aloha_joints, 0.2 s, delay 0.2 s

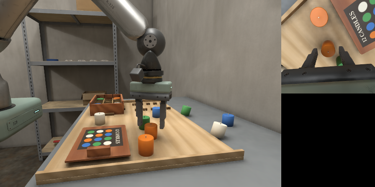R joints 14 40 -1 96 2 44 -77, 570 -146 856, 0 0 -100, -87 50 0, 56. Torso joints 495. Base. Camera 472 -553 1013, 16 97 -16, 99 -17 -1
[0.252, 0.696, -0.025, 1.680, 0.027, 0.764, -1.337, 0.51, 0.495, 0.000, 0.000, 0.000]

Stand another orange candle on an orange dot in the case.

[0.252, 0.696, -0.025, 1.681, 0.027, 0.764, -1.337, 0.00, 0.495, 0.000, 0.000, 0.000]
